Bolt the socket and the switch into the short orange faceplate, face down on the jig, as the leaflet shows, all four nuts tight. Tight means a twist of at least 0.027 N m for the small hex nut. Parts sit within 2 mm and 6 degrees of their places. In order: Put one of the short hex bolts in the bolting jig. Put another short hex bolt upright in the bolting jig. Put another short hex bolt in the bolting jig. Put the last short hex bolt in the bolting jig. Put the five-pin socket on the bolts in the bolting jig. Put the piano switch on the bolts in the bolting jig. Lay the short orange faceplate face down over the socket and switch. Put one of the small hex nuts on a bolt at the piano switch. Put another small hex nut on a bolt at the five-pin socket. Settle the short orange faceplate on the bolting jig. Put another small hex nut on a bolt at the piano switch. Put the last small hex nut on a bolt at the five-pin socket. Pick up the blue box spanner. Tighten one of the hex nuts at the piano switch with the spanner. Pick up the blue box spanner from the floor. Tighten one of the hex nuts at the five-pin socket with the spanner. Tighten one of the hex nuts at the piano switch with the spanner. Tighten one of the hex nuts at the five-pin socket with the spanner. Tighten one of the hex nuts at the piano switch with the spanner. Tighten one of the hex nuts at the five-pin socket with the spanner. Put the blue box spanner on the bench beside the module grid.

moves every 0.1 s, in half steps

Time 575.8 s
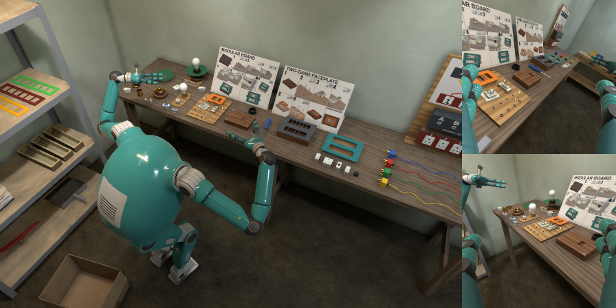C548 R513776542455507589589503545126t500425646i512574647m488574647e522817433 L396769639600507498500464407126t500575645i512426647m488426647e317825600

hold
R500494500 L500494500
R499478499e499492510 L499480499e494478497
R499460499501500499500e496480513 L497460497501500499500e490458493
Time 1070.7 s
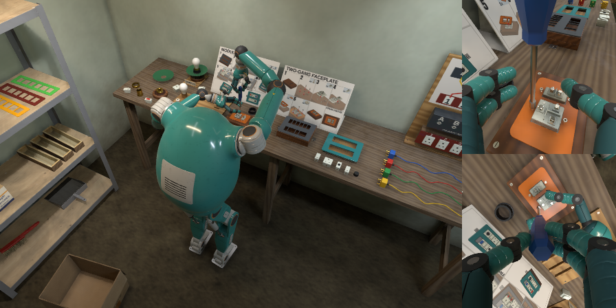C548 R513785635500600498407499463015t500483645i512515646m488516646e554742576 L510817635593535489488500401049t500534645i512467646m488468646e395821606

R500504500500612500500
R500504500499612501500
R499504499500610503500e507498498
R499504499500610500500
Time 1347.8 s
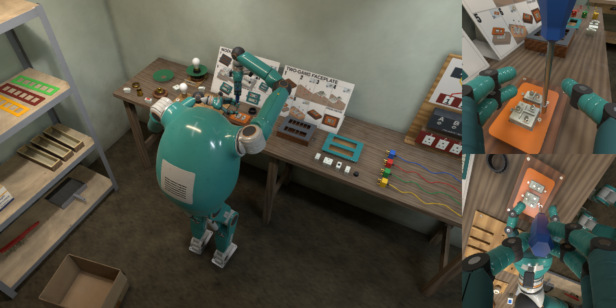C548 R508779624499600501510501401013t500485645i512517646m488512646e560738572 L506814627595530489488500401049t500534645i512467647m488467647e389822601

R489500503500440497500e490496504 L494522506500500508500
R493500502500462500500 L496516504500500506500
R496498502500482500500
R500502500500494500500
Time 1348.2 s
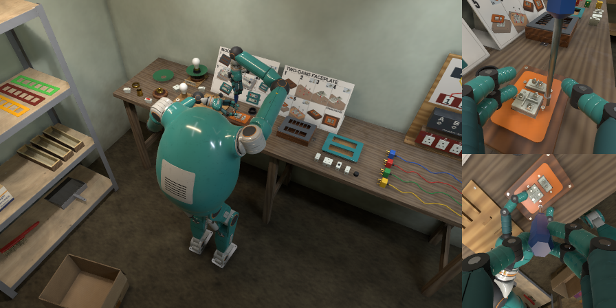C548 R506779625499600501541501409013t500485645i512517646m488512646e558738573 L505817628593534489488500401049t500534645i512467647m488467647e389822601

R500500500
hold
hold
R504506501
R507512501
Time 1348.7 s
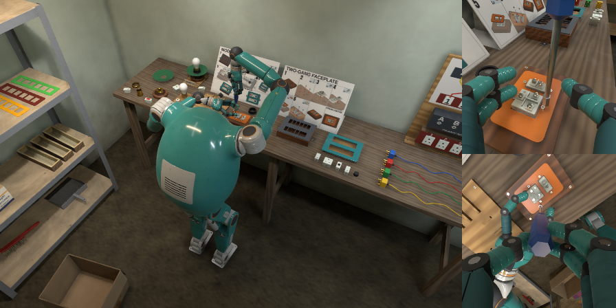C548 R506780625499600501542501409013t500485645i512517646m488512646e558739573 L505817628593534489488500401049t500534645i512467647m488467647e389822601

R507516501
R504514501
R503512500
R500506500
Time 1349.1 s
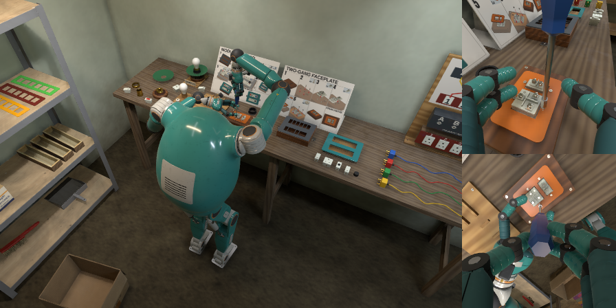C548 R507783625499600501542501409013t500485645i512517646m488512646e560740573 L505817628593534489488500401049t500534645i512467647m488467647e389822601

R500502500
hold
hold
R500504500
R500506500
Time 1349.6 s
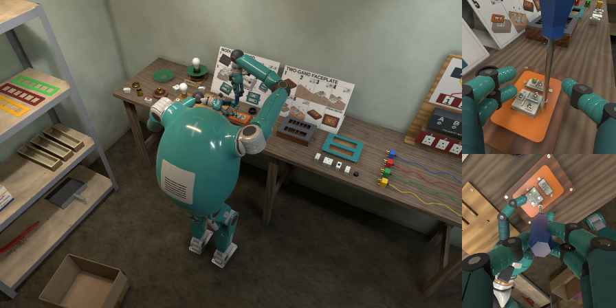C548 R507784625499600501542501409013t500485645i512517646m488512646e560741573 L505817628593534489488500401049t500534645i512467647m488467647e389822601

R500506500
R500504500500506500500
R501504501500540500500
R500504503500578500500
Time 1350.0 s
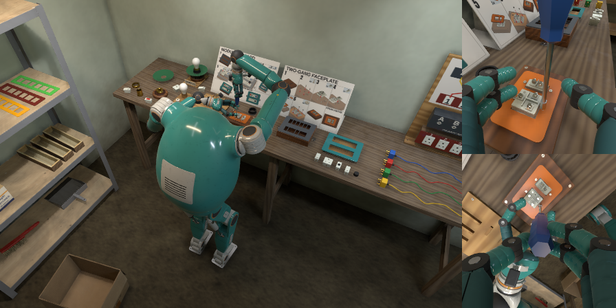C548 R508784625500600501522501403013t500485645i512517646m488512646e560741573 L505817628593534489488500401049t500534645i512467647m488467647e389822601

R502504504499596501500e497492500
R503502503499600501500
R504502501499602501500
R504504501499594501500
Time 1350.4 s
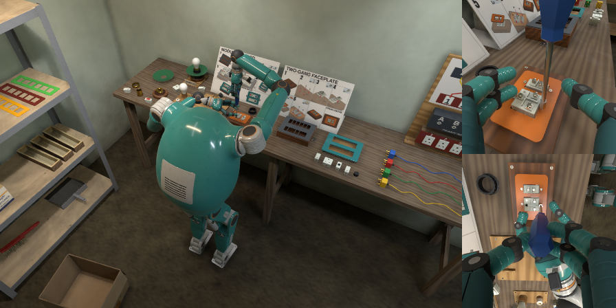C548 R508784626500600500459500409013t500485645i512517646m488512646e559740573 L505817628593534489488500401049t500534645i512467647m488467647e389822601

R503504500499558501500 L500500500
hold
R500504500499504499500
hold
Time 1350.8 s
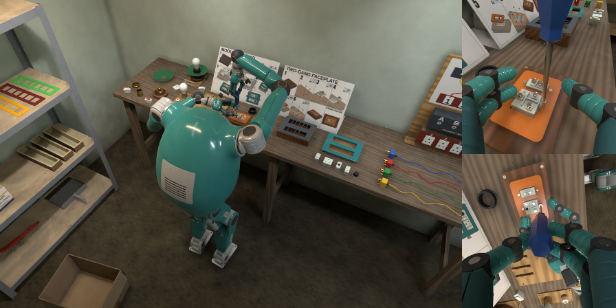C548 R508785626500600500436500423013t500485645i512517646m488512646e559740573 L505817628593534489488500401049t500534645i512467647m488467647e388822601

R500502500500500500500
R501504501499508501500e501486496
R503504500499550501500e503470491
R504504498499594501500e504468490
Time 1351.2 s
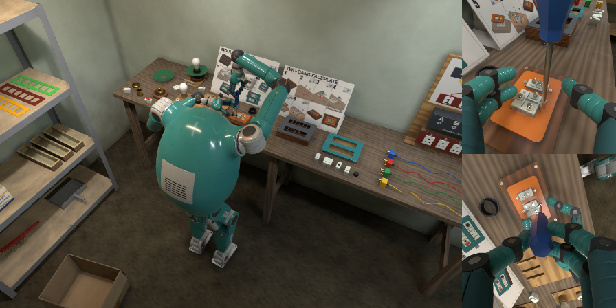C548 R508785626499600499425499434013t500485645i512517646m488512646e559736572 L505817628593534489488500401049t500534645i512467647m488467647e388822601

R504504498499616501500e504474490
R504504498499620501500
R504504498499618501500e504484493
R503504497497614503500
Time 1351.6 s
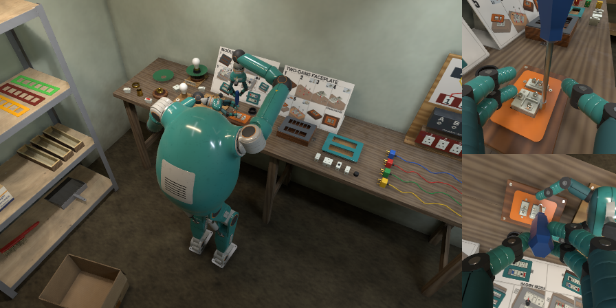C548 R509785625498600499401498514013t500485645i512517646m488512646e560732570 L505817628593534489488500401049t500534645i512467647m488467647e388822601

R503504497497614503500
R503504497499614501500e504484493
R501504496497612500500
R498504496497610503500e501482493
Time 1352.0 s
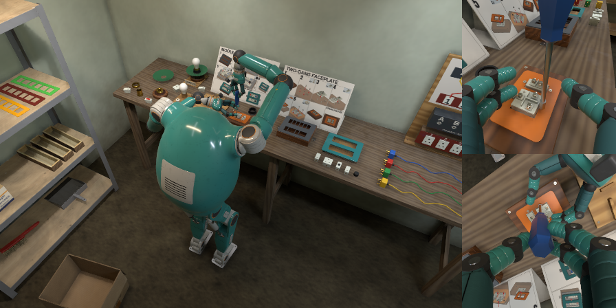C548 R509785624497600499454499589013t500485645i512517646m488512646e561729569 L505817628593534489488500401049t500534645i512467647m488467647e388822601

R500504497499610501500
R500504497499610501500
R498504496497610503500e497480494
R497504497497612503500
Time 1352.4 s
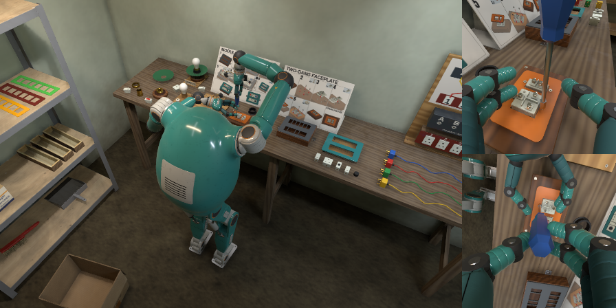C548 R509785624496600501534500594013t500485644i512517646m488512646e561724567 L505817628593534489488500401049t500534645i512467647m488467647e388822601

R499504499497614500500
R497504500497614500500e490474493
R497504500499614501500
R497504500499614501500e486474495
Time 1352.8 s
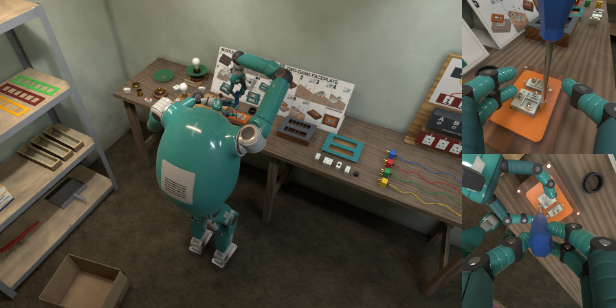C548 R508785624498600502593501537012t500485644i512517646m488512646e558719566 L505817628593534489488500401049t500534645i512467647m488467647e388822601

R497504500497614503500e479466493
R497504503497616503500
R499504504499608501500e476472496
R499504501499564501500
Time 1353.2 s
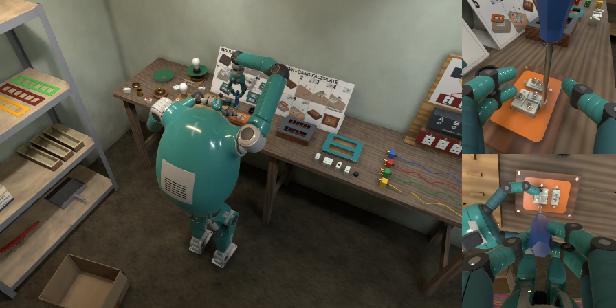C548 R507785624499600503592502460012t500485644i512517646m488512646e554712565 L505817628593534489488500401049t500534645i512467647m488467647e388822601

R500504500500522500500t500516493i500483493m500487495
hold
hold
R500500500497500500500
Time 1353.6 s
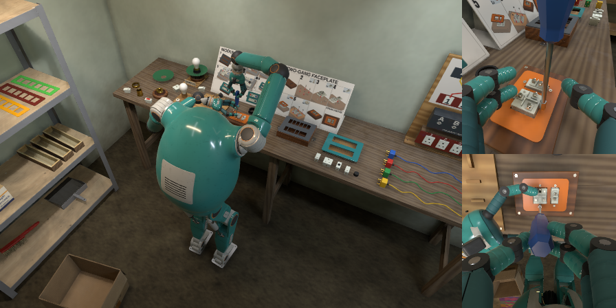C548 R507785624499600503590502456012t500485645i512517646m488512646e553711565 L505817628593534489488500401049t500534645i512467647m488467647e388822601

R500496500497494500500
R501498499500456500500
R503498497501414499500
R503498497501392499500e517520502
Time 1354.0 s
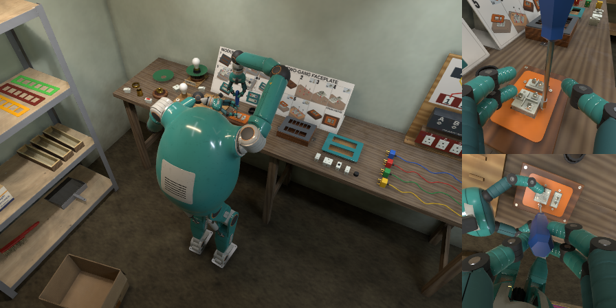C548 R508784624498600502599502487013t500485645i512517646m488512646e555714565 L505817628593534489488500401049t500534645i512467647m488467647e388822601

R503500500501386499500
R503500500503386500500
R503502500501386499500e513526507
R504500501501386499500
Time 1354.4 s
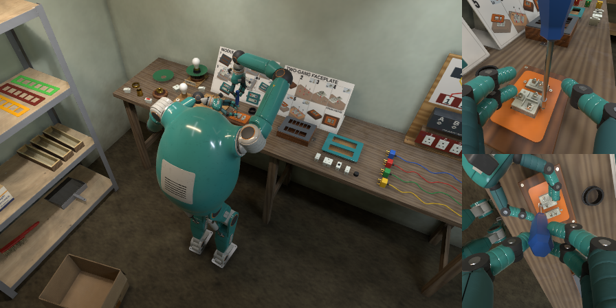C548 R508784624497600501575501567013t500485645i512517646m488512646e558719566 L505817628593534489488500401049t500534645i512467647m488467647e388822601

R503498503501386499500
R504500501501388499500e507522507
R501500501501386499500
R500500503501386499500
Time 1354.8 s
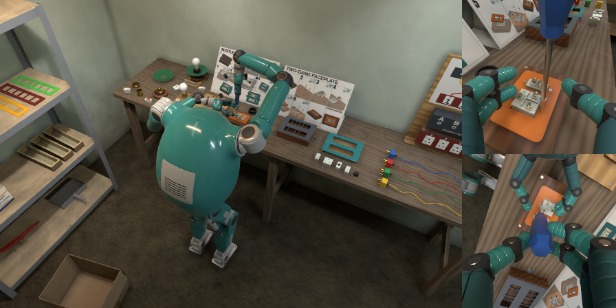C548 R509784624497600500488500599013t500485645i512517646m488512646e560725568 L505817628593534489488500401049t500534645i512467647m488467647e388822601

R502500504501386499500e499516507
R502502504501386499500
R499500504501386499500
R497500503501388499500e497518509
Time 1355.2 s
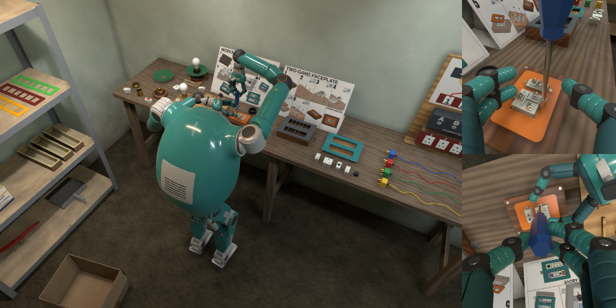C548 R509784625498600499417499556013t500485645i512517646m488512646e560729570 L505817628593534489488500401049t500534645i512467647m488467647e388822601

R497498503501388499500
R499500501501386499500e497512506
R497500503501386499500
R496500502501386499500
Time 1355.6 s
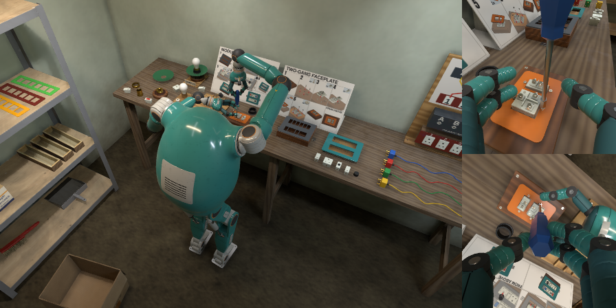C548 R509784626499600499401499485013t500485645i512517646m488512646e559732571 L505817628593534489488500401049t500534645i512467647m488467647e388822601

R496502502501386499500e500512503
R497500500501386499500
R496498499503386497500e500504500
R497500497503386500500
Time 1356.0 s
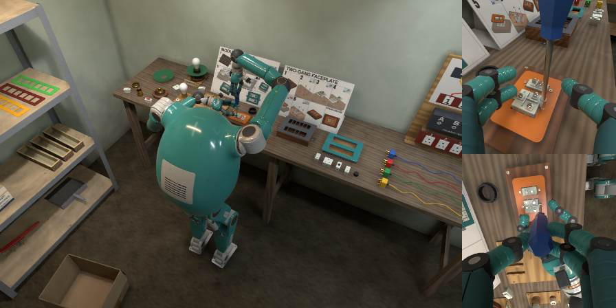C548 R508784626500600500456500410013t500485645i512517646m488512646e559734572 L505817628593534489488500401049t500534645i512467647m488467647e388822601

R497500497501386499500
R499502499501386499500
R497498497501396499500e503506500
R500500497501436499500
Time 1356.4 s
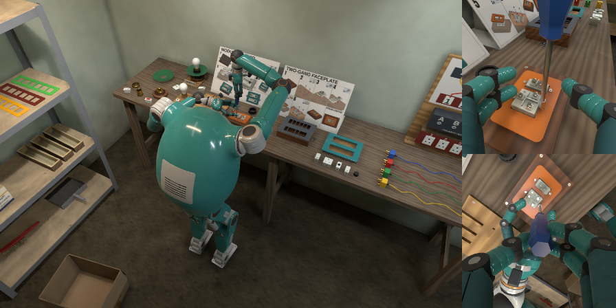C548 R507784625500600501532501405013t500485645i512517646m488512646e560737572 L505817628593534489488500401049t500534645i512467647m488467647e388822601

R499500499500476500500
R500500500
hold
R500500500
R500502500500500500500
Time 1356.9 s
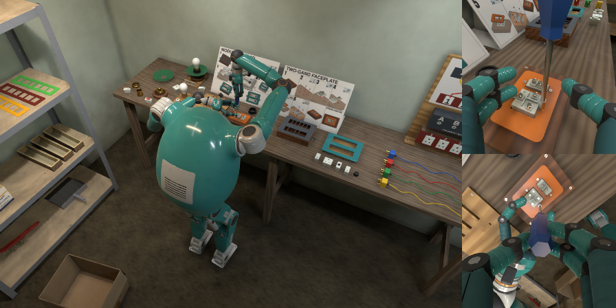C548 R507784625499600501536501407013t500485645i512517646m488512646e560737572 L505817628593534489488500401049t500534645i512467647m488467647e388822601

R500504500500498500500
R499504499
R499504499500506500500
R501504501500544500500
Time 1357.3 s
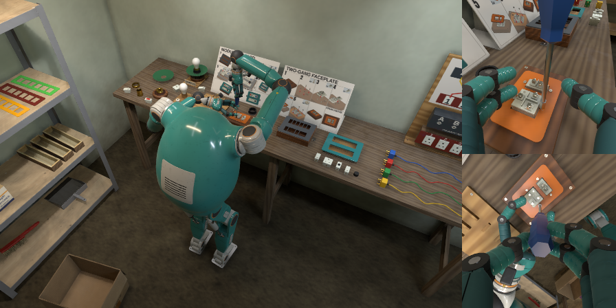C548 R507785625499600501535501406013t500485645i512517646m488512646e560737572 L505817628593534489488500401049t500534645i512467647m488467647e388822601

R503504503499586501500e497490500
R501504501499606501500
R503502503497610500500
R503502503499610501500
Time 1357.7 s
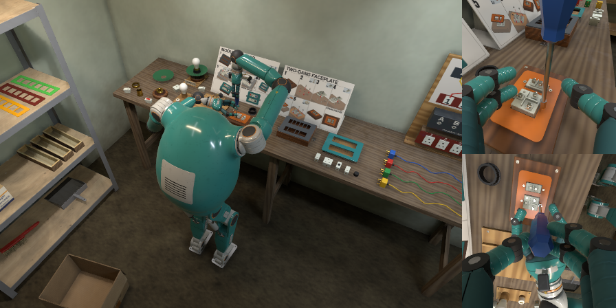C548 R508785625500600500466500406012t500485645i512517646m488512646e559736572 L505817628593534489488500401049t500534645i512467647m488467647e388822601

R503504500499610501500e500488497
R503504500499612501500
R504502501499610501500
R506502500497610503500e501486496
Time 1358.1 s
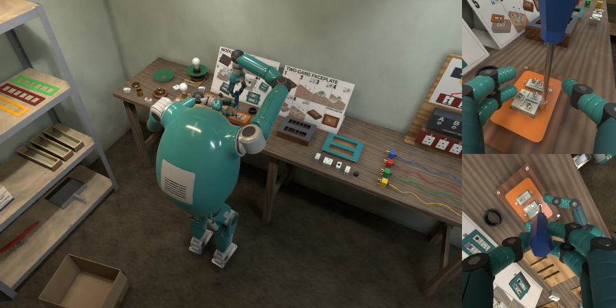C548 R508785625499600499408499461012t500485645i512517646m488512646e559734571 L505817628593534489488500401049t500534645i512467647m488467647e388822601

R504502498497612503500
R503502500499612501500
R501502499499610501500e503486494
R503502497499608501500
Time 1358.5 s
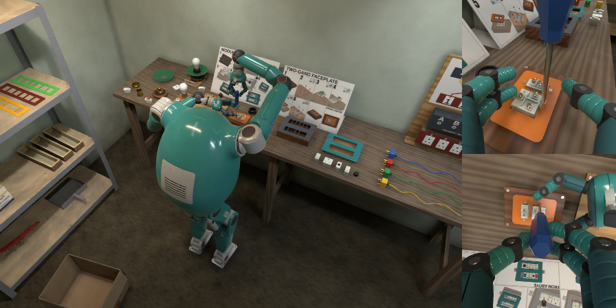C548 R509785625498600499409498541012t500485645i512517646m488512646e560730570 L505817628593534489488500401049t500534645i512467647m488467647e388822601

R503502497497610500500
R501502499499610501500e501482493
R500502497499610501500
R500502497499610501500
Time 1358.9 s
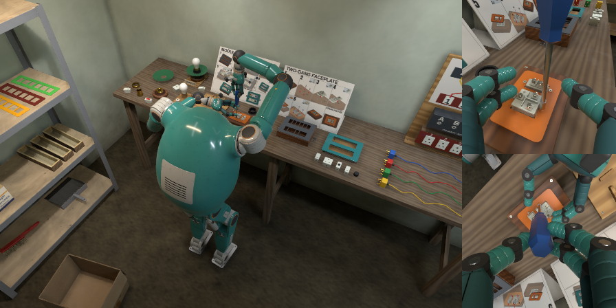C548 R509785625497600500469499595012t500485645i512517646m488512646e560727569 L505817628593534489488500401049t500534645i512467647m488467647e388822601

R500502497499608501500e498480493
R499502499499608501500
R497502497499610501500e494476492
R499502499499610501500
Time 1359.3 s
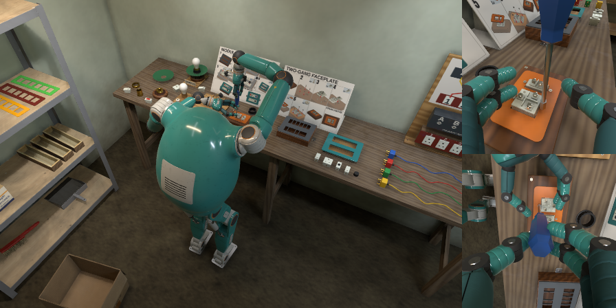C548 R508785624497600501538500592012t500485645i512517646m488512646e559722567 L505817628593534489488500401049t500534645i512467647m488467647e388822601

R499502499499610501500e490474493
R497502500499608501500
R497502500499608501500
R499502501499610501500e486476495
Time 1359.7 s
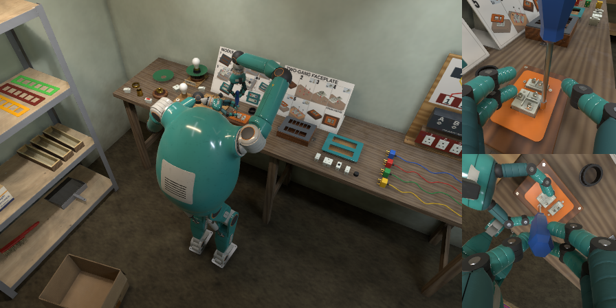C548 R508785624498600502597502525012t500485645i512517646m488512646e557717566 L505817628593534489488500401049t500534645i512467647m488467647e388822601

R497502503499602501500
R499502501499562501500
R500502500500522500500
hold
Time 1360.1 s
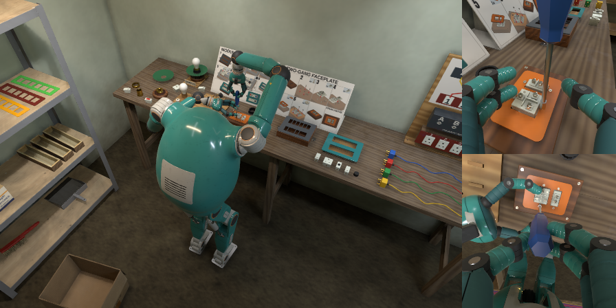C548 R508785624498600502597502476012t500485645i512517646m488512646e555714565 L505817628593534489488500401049t500534645i512467647m488467647e388822601

R500502500
hold
R500498500500500500500
R500494500500494500500
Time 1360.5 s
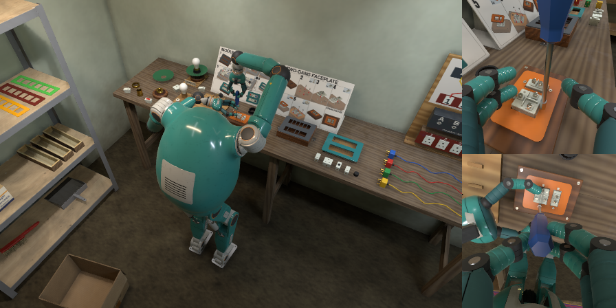C548 R508785624498600502597502476012t500485645i512517646m488512646e555714565 L505817628593534489488500401049t500534645i512467647m488467647e388822601

R500494500500456500500e504506501
R501496499501414499500
R503500500501394499500e513520504
R503500500501390499500
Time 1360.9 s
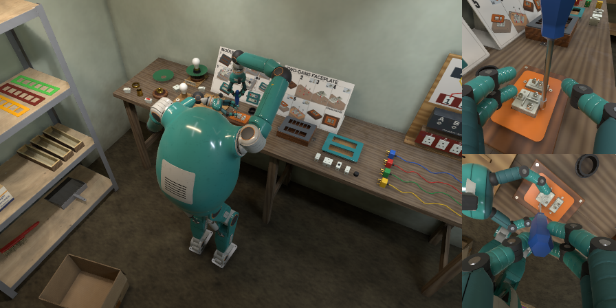C548 R508784624498600502596502528012t500485645i512517646m488512646e557717566 L505817628593534489488500401049t500534645i512467647m488467647e388822601

R503500500501388499500
R503502500501388499500
R504500501501390499500e507518504
R503500503501390499500
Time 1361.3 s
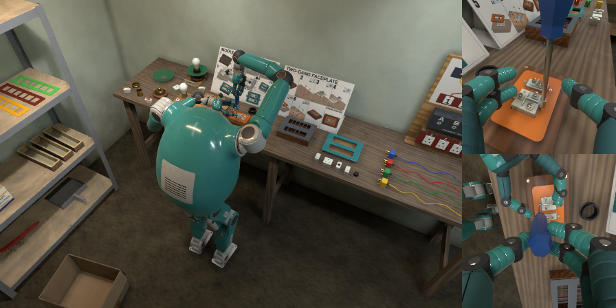C548 R509784624497600501543501590012t500485645i512517646m488512646e560722567 L505817628593534489488500401049t500534645i512467647m488467647e388822601

R501500501501390499500
R500502503501390499500
R500498503501388499500e500514506
R500498503501388499500
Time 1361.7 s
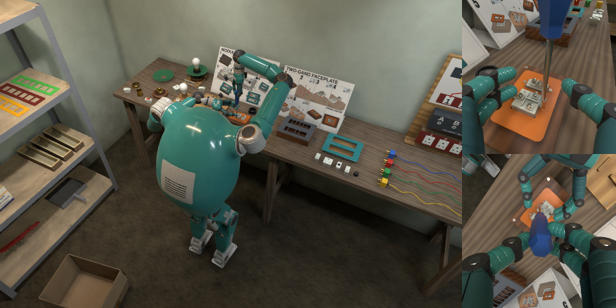C548 R509784624497600500472500596012t500485645i512517646m488512646e560727569 L505817628593534489488500401049t500534645i512467647m488467647e388822601

R500500503501390499500
R500502503501390499500e500516506
R499500504501390499500
R497498503501390499500
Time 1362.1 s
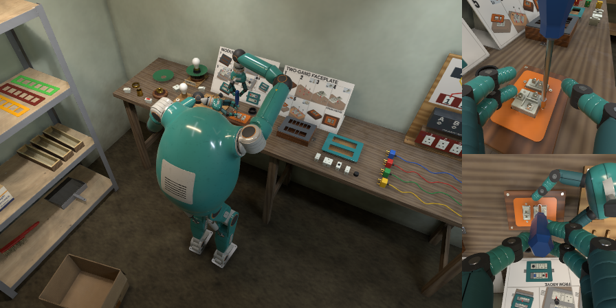C548 R509784625498600499406499535012t500485645i512517646m488512646e560731570 L505817628593534489488500401049t500534645i512467647m488467647e388822601

R496500502501388499500e497510503
R497500500501388499500
R499500501501388499500
R497502500501390499500
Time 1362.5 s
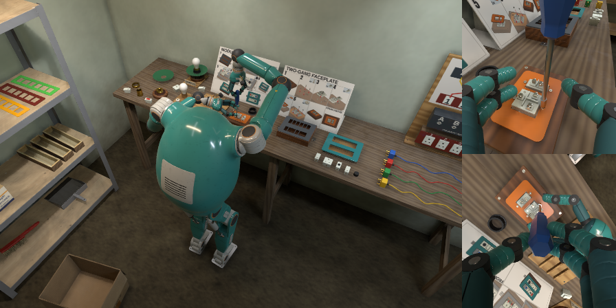C548 R508784625499600499411499454012t500485645i512517646m488512646e559734571 L505817628593534489488500401049t500534645i512467647m488467647e388822601

R497500500501390499500e500508503
R496500499501388499500
R497500497501388499500
R497498497501390499500e501504499
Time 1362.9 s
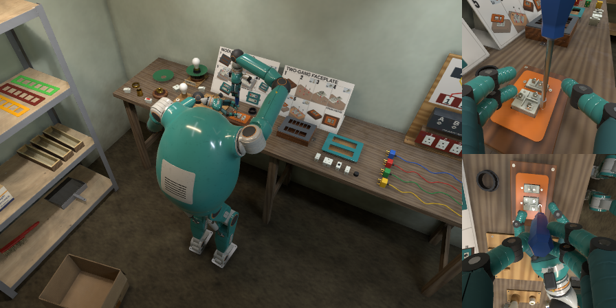C548 R508784625500600500465500406012t500485645i512517646m488512646e559736572 L505817628593534489488500401049t500534645i512467647m488467647e388822601

R499500499501390499500
R499500499503398500500
R500502497500436500500
hold
